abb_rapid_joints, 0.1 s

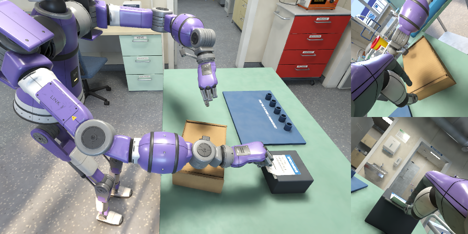R joints 68 24 -45 48 -26 -1 73, 765 -209 93, 68 13 -72, 71 14 70, 0, tips 16 41 123, 17 53 125, 6 44 67, -10 41 59. L joints 100 27 -82 81 92 -55 -38, 567 -5 166, 21 2 -98, -11 99 0, 11, tips 15 -29 125, 15 -65 126, 7 -43 74, -10 -40 66. Torso joints 481. Base. Camera 550 -648 626, -12 75 -65, 99 16 0
T_ROB_R: MoveAbsJ [68.3,24.1,-45.0,47.8,-25.7,-1.0,72.7], vmax, fine, tool0;
T_ROB_R: g_MoveTo 0.0;
T_ROB_R: Set_thumb [15.5,41.4,123.2];
T_ROB_R: Set_index [16.5,52.7,124.9];
T_ROB_R: Set_middle [6.3,43.9,66.8];
T_ROB_R: Set_ring [-10.0,41.0,58.7];
T_ROB_L: MoveAbsJ [99.7,27.1,-82.3,81.0,92.5,-54.7,-38.3], vmax, fine, tool0;
T_ROB_L: g_MoveTo 10.5;
T_ROB_L: Set_thumb [15.0,-28.7,124.8];
T_ROB_L: Set_index [15.5,-64.9,125.7];
T_ROB_L: Set_middle [6.5,-43.5,74.3];
T_ROB_L: Set_ring [-9.8,-40.2,66.2];
Set_torso [481.4];
Set_base [0.0,0.0,0.0];

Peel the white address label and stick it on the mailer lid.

T_ROB_R: MoveAbsJ [70.6,31.7,-54.7,59.1,-18.8,-8.4,76.2], vmax, fine, tool0;
T_ROB_R: Set_thumb [16.1,47.4,121.0];
T_ROB_R: Set_index [17.9,43.9,121.5];
T_ROB_R: Set_middle [6.3,43.9,63.9];
T_ROB_R: Set_ring [-10.0,41.5,57.1];
T_ROB_L: MoveAbsJ [99.7,27.1,-82.3,80.9,92.5,-54.7,-38.4], vmax, fine, tool0;
T_ROB_L: g_MoveTo 10.1;
T_ROB_L: Set_thumb [15.1,-28.7,124.8];
T_ROB_L: Set_index [15.4,-64.9,125.7];
T_ROB_L: Set_middle [5.6,-43.5,73.9];
T_ROB_L: Set_ring [-9.8,-40.2,65.7];
Set_base [-0.2,0.0,0.0];
